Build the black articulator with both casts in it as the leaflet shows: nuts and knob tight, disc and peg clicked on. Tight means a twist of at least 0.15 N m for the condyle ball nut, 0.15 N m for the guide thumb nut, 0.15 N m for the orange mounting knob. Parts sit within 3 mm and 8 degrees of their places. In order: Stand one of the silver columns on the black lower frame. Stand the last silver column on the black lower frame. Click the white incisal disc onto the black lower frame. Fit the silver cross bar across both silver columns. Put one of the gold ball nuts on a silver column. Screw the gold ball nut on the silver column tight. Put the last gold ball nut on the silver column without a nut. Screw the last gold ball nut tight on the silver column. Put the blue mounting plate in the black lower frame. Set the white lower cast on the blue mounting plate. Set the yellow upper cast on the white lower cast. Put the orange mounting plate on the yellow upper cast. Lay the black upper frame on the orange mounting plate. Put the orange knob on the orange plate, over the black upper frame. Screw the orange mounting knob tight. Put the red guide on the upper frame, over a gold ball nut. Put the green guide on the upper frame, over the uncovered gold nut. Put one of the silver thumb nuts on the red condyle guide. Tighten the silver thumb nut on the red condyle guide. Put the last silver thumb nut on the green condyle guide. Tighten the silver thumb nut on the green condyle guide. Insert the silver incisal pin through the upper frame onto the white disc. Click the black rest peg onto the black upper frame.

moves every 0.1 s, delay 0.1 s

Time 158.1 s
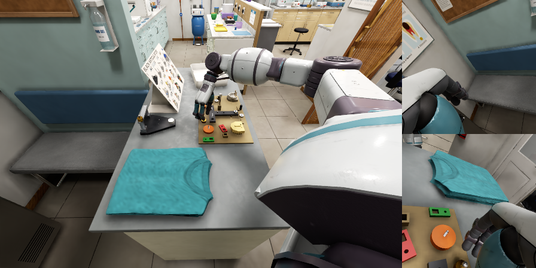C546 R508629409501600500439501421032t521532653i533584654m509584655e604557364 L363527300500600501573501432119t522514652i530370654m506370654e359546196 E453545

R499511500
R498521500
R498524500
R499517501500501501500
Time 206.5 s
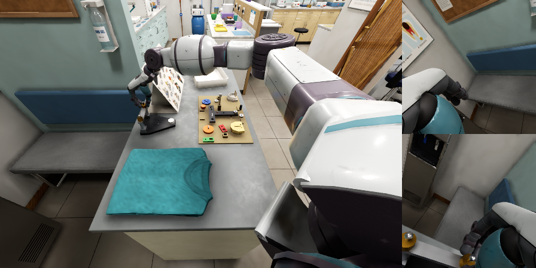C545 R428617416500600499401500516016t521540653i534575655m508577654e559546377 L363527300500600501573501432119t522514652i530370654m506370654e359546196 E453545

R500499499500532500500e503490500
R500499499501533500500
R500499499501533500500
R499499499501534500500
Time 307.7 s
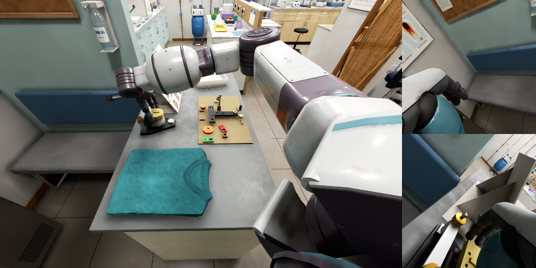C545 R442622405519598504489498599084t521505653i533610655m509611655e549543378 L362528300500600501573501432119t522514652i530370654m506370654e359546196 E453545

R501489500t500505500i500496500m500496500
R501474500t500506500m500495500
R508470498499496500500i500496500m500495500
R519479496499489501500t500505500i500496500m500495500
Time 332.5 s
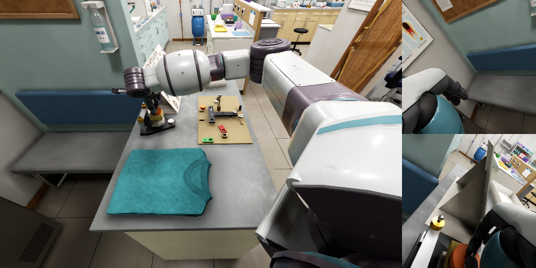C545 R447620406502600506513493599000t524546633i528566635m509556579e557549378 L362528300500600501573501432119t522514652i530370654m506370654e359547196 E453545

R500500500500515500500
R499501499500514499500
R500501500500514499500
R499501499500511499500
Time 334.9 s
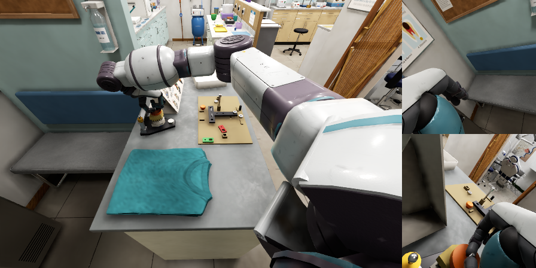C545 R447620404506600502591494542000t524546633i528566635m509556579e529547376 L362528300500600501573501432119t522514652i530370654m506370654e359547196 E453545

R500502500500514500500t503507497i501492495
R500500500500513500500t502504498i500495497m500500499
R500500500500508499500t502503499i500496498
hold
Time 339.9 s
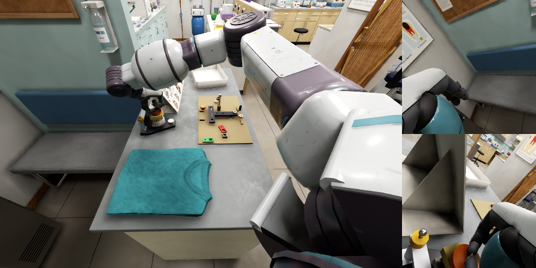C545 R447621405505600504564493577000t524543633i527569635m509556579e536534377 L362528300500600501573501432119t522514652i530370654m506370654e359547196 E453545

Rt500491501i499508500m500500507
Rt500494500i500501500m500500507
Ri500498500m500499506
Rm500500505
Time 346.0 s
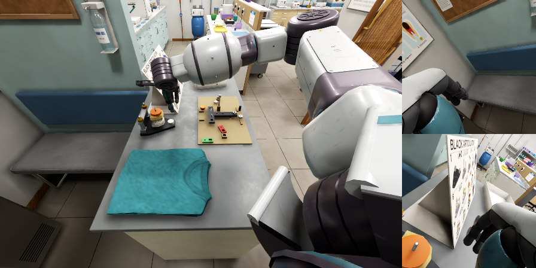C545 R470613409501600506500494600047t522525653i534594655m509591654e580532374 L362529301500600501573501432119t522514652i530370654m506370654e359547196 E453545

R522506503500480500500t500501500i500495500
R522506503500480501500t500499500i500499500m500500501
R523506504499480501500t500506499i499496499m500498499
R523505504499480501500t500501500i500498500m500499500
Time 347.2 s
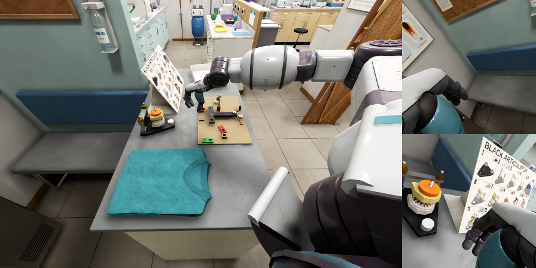C545 R496620413496600504424494565037t522529653i534587654m509587654e623544353 L362529301500600501573501432119t522514652i530370654m506370654e359547196 E453545

R522506505499480500500e514508489
R521507504499480500500e509506491
R521504505499480501500e507503493
R521507504499479500500e503502496
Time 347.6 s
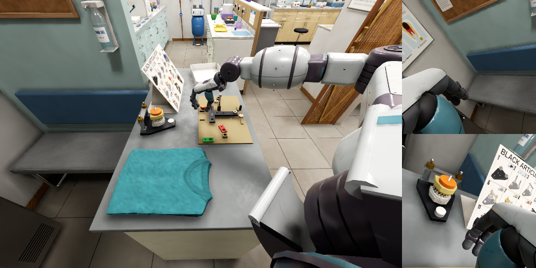C546 R505621414495600503409494541038t522529653i534587654m509587655e629545348 L362528300500600501573501432119t522514652i530370654m506370654e359547196 E453545

R522509504499479500500
R520509504499480500500
R520511504499480499500
R517513503499482499500
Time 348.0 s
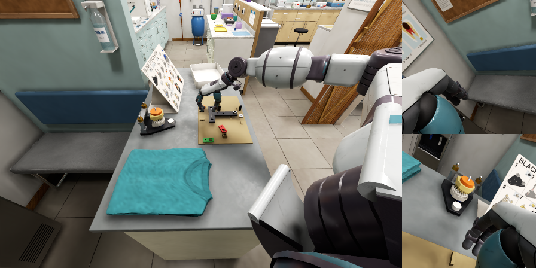C545 R514624416494600501401494514038t522529653i534587654m509587655e630546347 L362528300500600501573501432119t522514652i530370654m506370654e359547196 E453545

R513516502499488500500
R509516501499494500500
R504510501
hold
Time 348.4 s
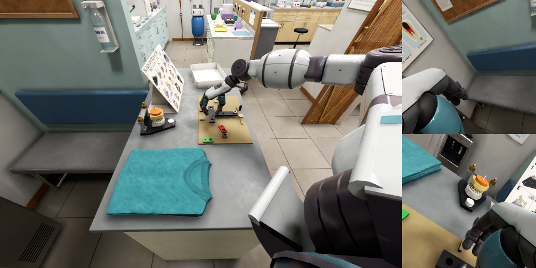C546 R519630417494600500400494499038t522529653i534587654m509587655e628546349 L362528300500600501573501432119t522514652i530370654m506370654e359547196 E453545

hold
hold
R500508500
R500517500500500499500
R500519501
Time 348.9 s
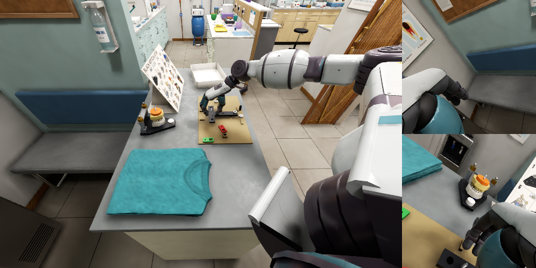C545 R518631417494600500400494499038t522529653i534587654m509587655e628546349 L362528300500600501573501432119t522514652i530370654m506370654e359547196 E453545

R499514501
R500507500
hold
hold
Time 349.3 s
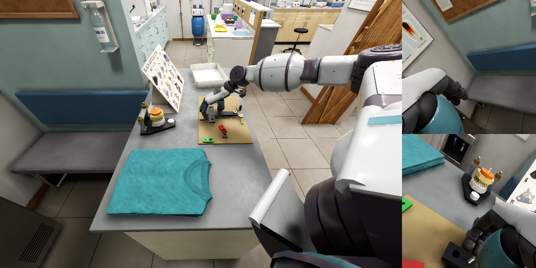C546 R518637417495600499400495499038t522529653i534587654m509587655e626545351 L362528300500600501573500432119t522514652i530370654m506370654e359546196 E453545

hold
hold
Rt500504500i500498500m500496500
Rt500506500i500496500m500495500
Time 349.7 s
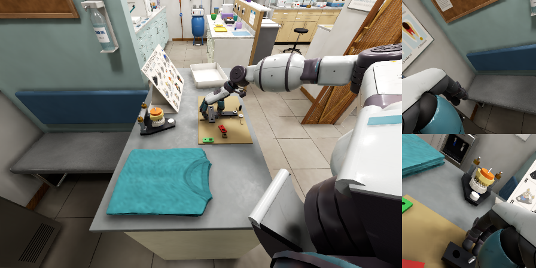C545 R518637417495600499400495499037t522529653i534587654m509587655e626545351 L362528300500600501573501432119t522514652i530370654m506370654e359547196 E453545

Rm500495500
Rt500499500i500496500m500495500
Rt500499500i500496501m500499500
Ri500496500m500500499
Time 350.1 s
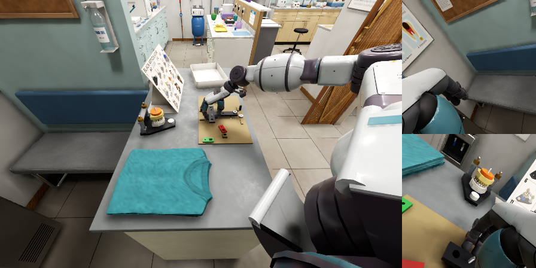C545 R518637417495600500400495499030t522532654i534582654m509582655e626545351 L362528300500600501573501432119t522514652i530370654m506370654e359547196 E453545

R500501500t500502500i500499500m500498500
Rt501512497i499495498m500493498
Rt502523494i499490497m499488496
Rt503530490i498486495m499486494
Rm499486494
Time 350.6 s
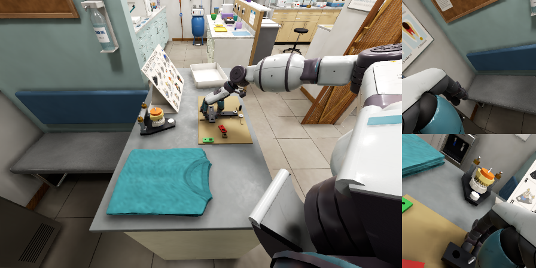C545 R518637417495600499400495499026t522534653i533580654m509580654e626545351 L362528300500600501573501432119t522514652i530370654m506370654e359547196 E453545

Rt503529491i498486496m499485494
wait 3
R500488500
R499476500
R493462499
R486454497 L500500499
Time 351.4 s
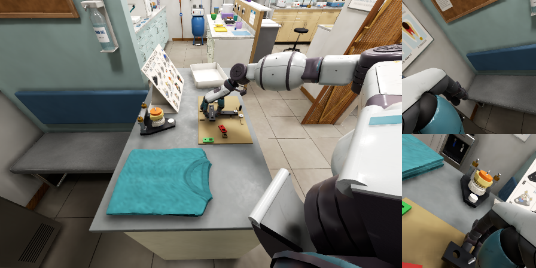C546 R518633417495600499400495499026t522534653i533580654m509580654e627545350 L362528300500600501573500432119t522514652i530370654m506370654e359546196 E453545

R472454493
R460461491500499500500
R450471489500498499500
R445478488500498499500
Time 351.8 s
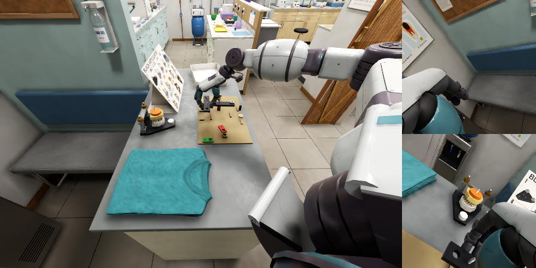C545 R508616415494600499400494498026t522533653i533580654m509580654e625544352 L362528300500600501573501432119t522514652i530370654m506370654e359547196 E453545

R443483487e467485524
R443486487501499500500e465483522
R443485487501498500500e462482522
R443487486
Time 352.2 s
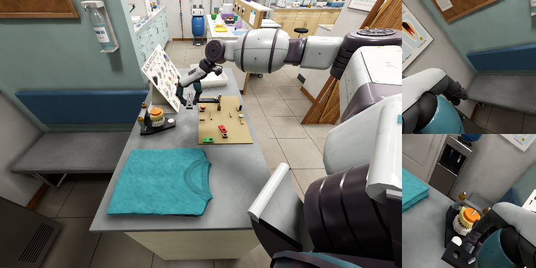C546 R486608409495600499400495496026t522533653i533580654m509580654e612538360 L362528300500600501573500432119t522514652i530370654m506370654e359547196 E453545

R442486488
R442487488500499500500
R442487487501498501500e453485517
R443487487e454483514
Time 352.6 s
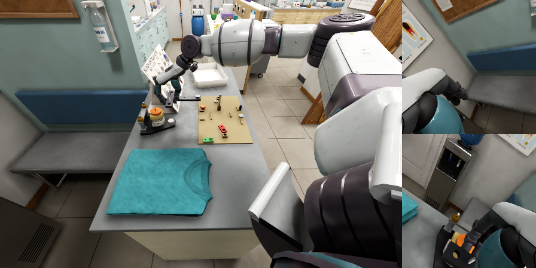C546 R463603404496600499400496494026t522533653i533580654m509580654e595532369 L362528300500600501573501432119t522514652i530370654m506370654e359546196 E453545

R444489487501499500500
R446494487500499500500
R454504489500499500500
R464513492t501529491e465498506
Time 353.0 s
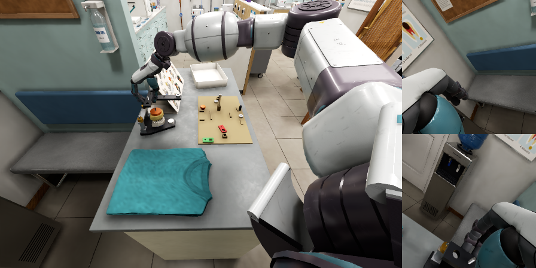C545 R440600399496600499400496492026t522533653i533580654m509580654e575527374 L362528300500600501573501432119t522514652i530370654m506370654e359547196 E453545

R479517496
R491517498
R500511499
hold
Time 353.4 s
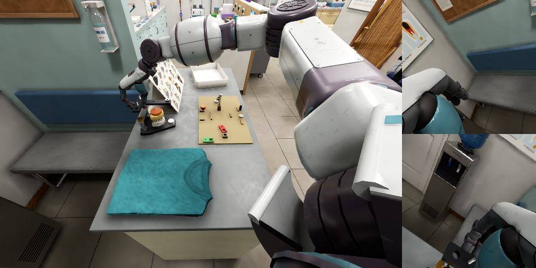C546 R429606397496600499400496492026t521533653i533579654m509580654e565528376 L362529300500600501573500432119t522514652i530370654m506370654e359547196 E453545

R501499500
R500500500501499500500
hold
hold
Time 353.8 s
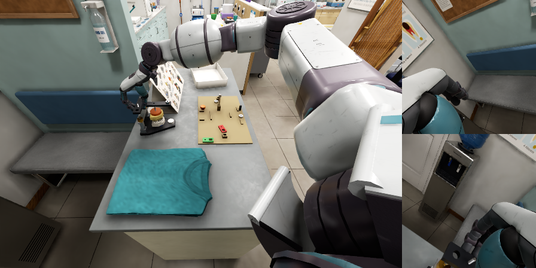C545 R429607397495600499400495492026t521533653i533579654m509580654e565529376 L362528300500600501573501432119t522514652i530370654m506370654e359547196 E453545

hold
R500500499501500499500
R500502499
R500504499502501498500
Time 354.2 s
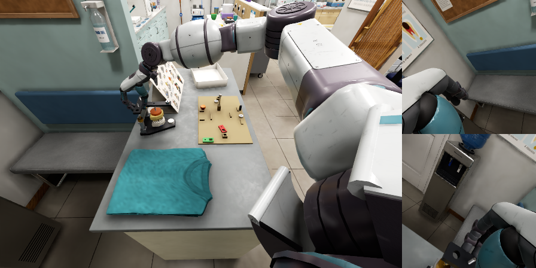C546 R429607397495600500400495491026t521533653i533579654m509580654e565529376 L362528300500600501573501432119t522514652i530370654m506370654e359547196 E453545

R500506499502501497500
R499505499
R499504499502500498500
R500503500
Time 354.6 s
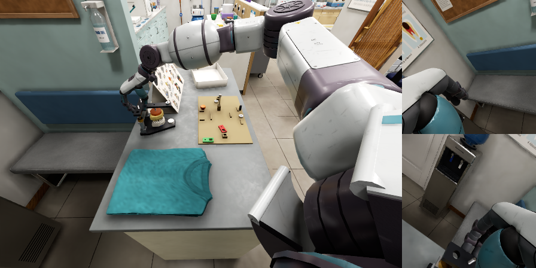C545 R429610396498600501400498492026t521533653i533579654m509580654e563528376 L362528300500600501573501432119t522514652i530370654m506370654e359547196 E453545

R500502499
R501502500
R500502500
R500504500
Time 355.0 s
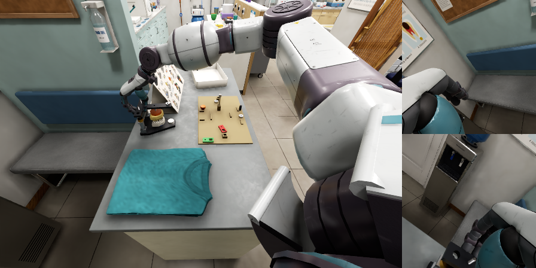C545 R429611396499600503400499492026t521533653i533579654m509580654e563528376 L362528300500600501573501432119t522514652i530370654m506370654e359547196 E453545

R500505500
R500505500e498499500
R500505500e498499500
R500505500e498499500
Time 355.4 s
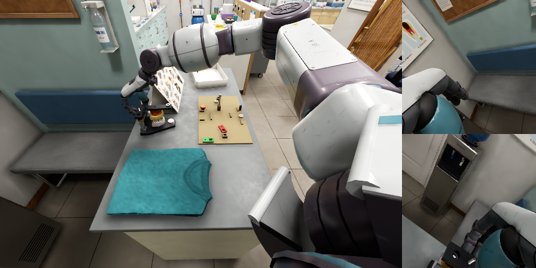C546 R429613396499600503400499492026t521533653i533579654m509580654e562529376 L362529300500600501573500432119t522514652i530370654m506370654e359547196 E453545

R501507499
R500505500
R499504500
hold
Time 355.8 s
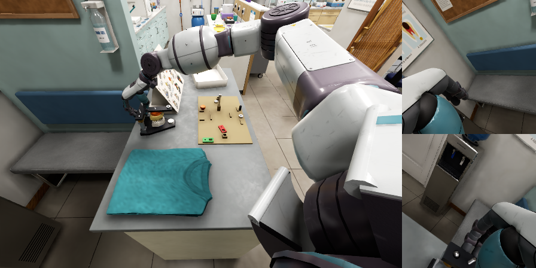C545 R429616396499600503400499492026t521533653i533579654m509580654e562529377 L362529300500600501573501432119t522514652i530370654m506370654e359547196 E453545

hold
hold
Rt503528491i499488496m499487495
R501500500500500500500t501514497i499494499m500493498
Rt499500500i499500500m501500500
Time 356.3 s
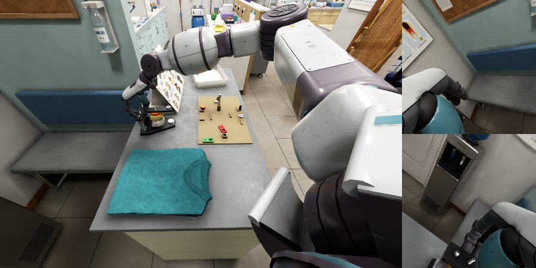C545 R429617396499600503400499492026t521533653i533579654m509580654e561530377 L362529300500600501573501432119t522514652i530370654m506370654e359547196 E453545

Rt500499500i500501500m500501500
hold
Rt500500499i500501500m499501500
Rt500499500i500502500m500501500
Rt500496500i500506500m500506500
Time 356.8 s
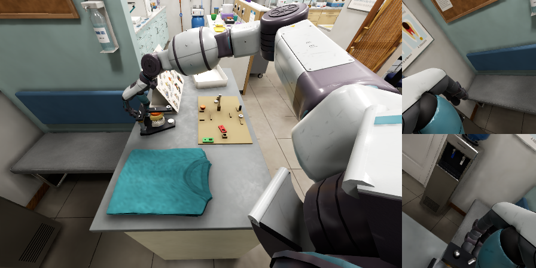C545 R429617397499600503400499492031t521531653i533582655m509582655e562530377 L362529300500600501573501432119t522514652i530370654m506370654e359547196 E453545

Rt500495500i500506500m500507499
Rt500497500m500505500
Rt501500500
hold
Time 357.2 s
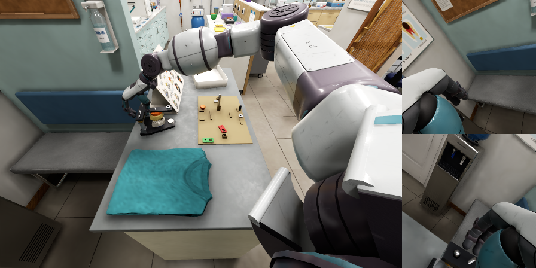C545 R429617397499600503400499492041t521527653i533588655m509589655e562530377 L362529300500600501573501432119t522514652i530370654m506370654e359547196 E453545

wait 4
R499499500
R500490500
R500476500t500501500m500499500
R506465503i501499500e511486497
R515461508500501500500t500501500m500499500e517485496
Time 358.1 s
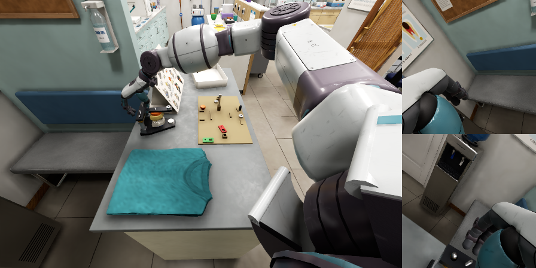C546 R429612396499600503400499492040t522528653i533588655m509589655e563529376 L362529300500600501573500432119t522514652i530370654m506370654e359547196 E453545

R529471516500502500500
R540488522499503500500
R547506527499504499500e537511494
R548513528499504499500e535510493
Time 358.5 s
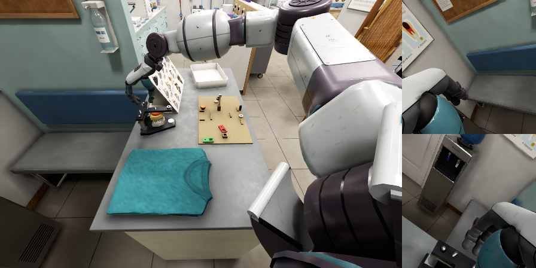C545 R439601402498600503400499494039t522528653i534587655m509588655e573526375 L362528300500600501573501432119t522514652i530370654m506370654e359547197 E453545

R547515527499503499500e534511492
R547516526499503500500e532513492
R547516526499504499500e531513491
R547515527500504499500e528511491
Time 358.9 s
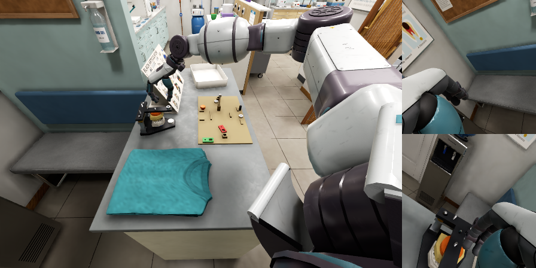C545 R458606413499600502400499499039t522528653i534587655m509588655e587531371 L362529300500600501573501432119t522514652i530370654m506370654e359547196 E453545

R547515527500504499500e527509490
R548517527499504500500e524510491
R547517527499504500500e522510491
R547517526499504499500e520509491
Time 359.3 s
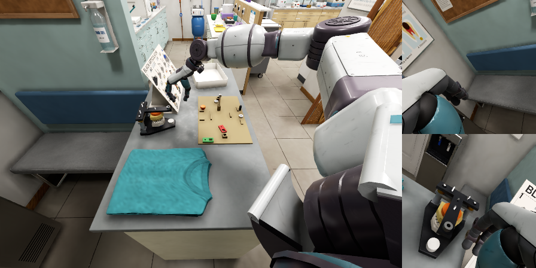C545 R477613424499600501400499505039t522528653i534587655m509588655e598535368 L362528300500600501573501432119t522514652i530370654m506370654e359547196 E453545

R546516526500504499500
R545517525500503499500
R540519522500503500500
R533518520500503500500
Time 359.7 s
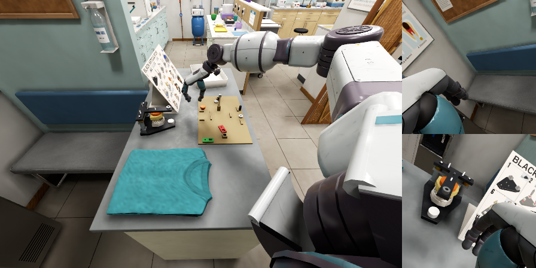C545 R496620434500600500400500510039t522528653i534587655m509588655e606539364 L362529300500600501573501432119t522514652i530370654m506370654e359547196 E453545

R523520514
R514519508
R506514503
hold
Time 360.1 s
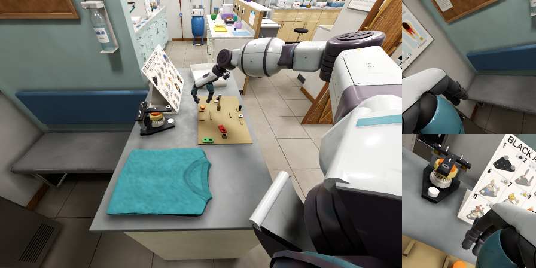C545 R506628440500600500401500512039t522528653i534587655m509588655e608542363 L362529300500600501573501432119t522514652i530370654m506370654e359547196 E453545

hold
R499501500
R498510501
R497519501e493501504
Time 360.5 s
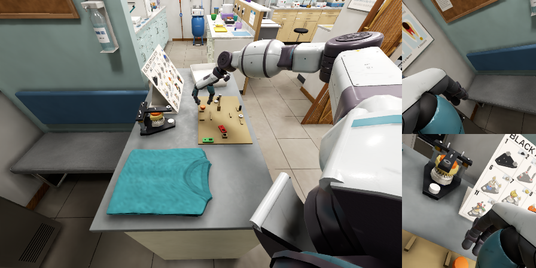C545 R507629441500600500401500512039t522528653i534587655m509588655e608542363 L362529300500600501573501432119t522514652i530370654m506370654e359547196 E453545

R498521501e492500504
R499515500
R500507500
hold
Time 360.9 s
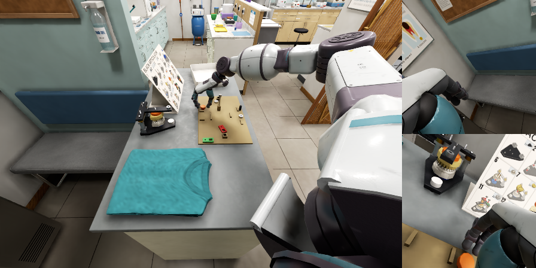C546 R506636441500600500401500512039t522528653i534587655m509588655e605543364 L362528300500600501573501432119t522514652i530370654m506370654e359547196 E453545

R500500500
hold
hold
hold
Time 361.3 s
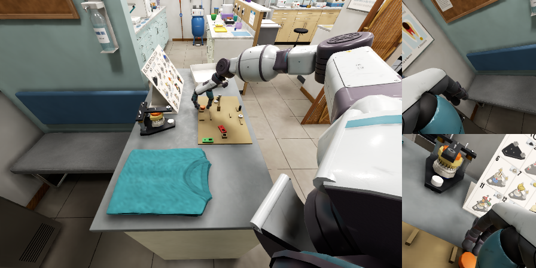C545 R506637441500600500401500512039t522528653i534587655m509588655e605543365 L362529300500600501573501432119t522514652i530370654m506370654e359547196 E453545

Rt500502500i500498500m500498500
Rt500505500i500495500m500495500
Rm500495500
Rt500505500i500495500m500495500
Rt500504500i500495500m500495500
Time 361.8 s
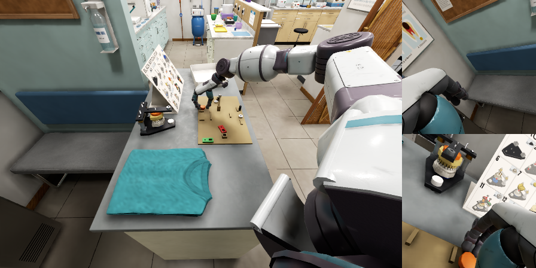C545 R506637441500600500401500512030t522532653i534583655m509583655e605543365 L362529300500600501573501432119t522514652i530370654m506370654e359547196 E453545

Rt500504500i500495500m500495500
Rt499499500i499500500m500494500
Rt500503499i499499499m500499499
Rt500508498i499497499m500498498
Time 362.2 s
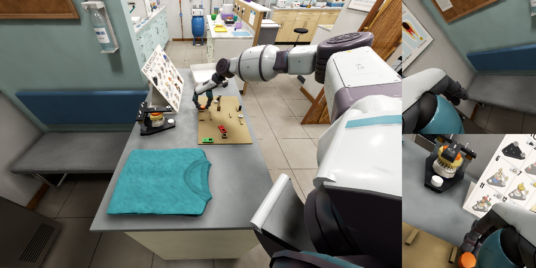C545 R506637441500600500401500512025t522534654i534579655m509579655e605543365 L362529300500600501573501432119t522514652i530370654m506370654e359547196 E453545

Rt501510498i500496499
Rm500497499
Ri499496499m500496499
Ri499495499
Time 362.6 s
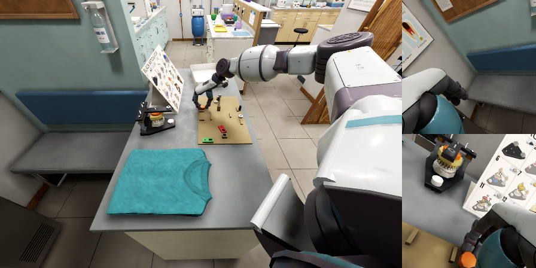C545 R506637441500600500401500512023t522536653i534579654m509579654e605543365 L362529300500600501573501432119t522514652i530370654m506370654e359547196 E453545

Rt500508498
Rt500509498
hold
R500494500t501509498
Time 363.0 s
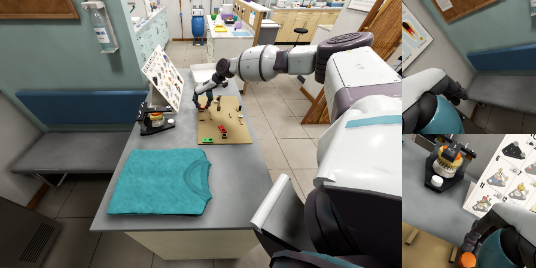C545 R506637441500600500401500512023t522536653i534579655m509579655e605543365 L362529300500600501573501432119t522514652i530370654m506370654e359547196 E453545

R499483499m500495498
R496473498500498500500t501510498
R492467495500493500500
R487469492500487500500
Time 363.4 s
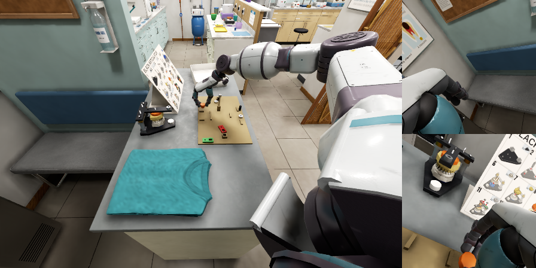C546 R505632441500600500401500512023t522536653i534579655m509579654e606542364 L362529300500600501573500432119t522514652i530370654m506370654e359547196 E453545

R483473491500483500500t501511497i499494498
R480478490499481499500
R478482488499480499500e477492511
R476485487499479500500e475492511
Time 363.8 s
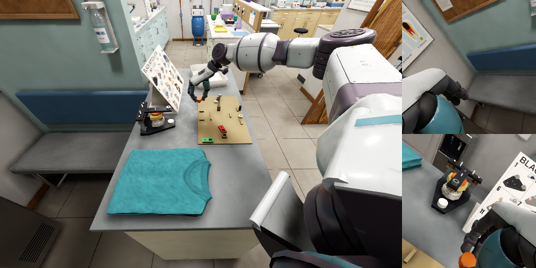C545 R499620437500600501400500490022t522536653i534579654m509579654e602541366 L362529300500600501573501432119t522514652i530370654m506370654e359547196 E453545

R475487486499479500500e473494511
R475488486499479500500e471494511
R474489485500479499500e471495510
R474492485500480499500e470497510
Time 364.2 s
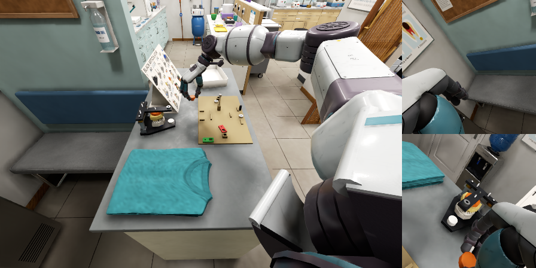C545 R490614431499600500408499462022t522536653i534579654m509579654e592537370 L362528300500600501573501432119t522514652i530370654m506370654e359546196 E453545

R473492485500480499500e468497510
R473492485499480500500e467496509
R474493485499480500500
R474492485499480500500
